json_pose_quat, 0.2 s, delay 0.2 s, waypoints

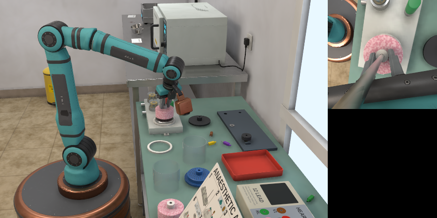R 493 35 122, -22 31 -93, 82 58 0, 26. Base. Camera 685 -1605 849, -11 90 -41, 99 11 -1
{"arm": {"position": [0.493, 0.035, 0.122], "rotation": [0.172, -0.452, -0.871, -0.088], "gripper": 0.026}, "base": [0.000, 0.000, 0.000]}

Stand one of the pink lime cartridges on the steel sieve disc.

{"arm": {"rotation": [0.172, -0.452, -0.871, -0.087], "gripper": 0.067}}
